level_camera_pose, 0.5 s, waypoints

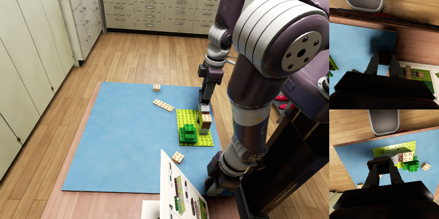R 189 466 592, 0 100 0, 2 0 -100, 30. L 186 589 288, -17 99 1, -5 1 -100, 31. Base. Camera 1495, 5 69 72, 100 -7 0
R547616398500600500502500400030 L546647322483599501495501400031 B500500500

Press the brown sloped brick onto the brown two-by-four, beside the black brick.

R547616398500600500502500400045 L546647322483599502495501400000
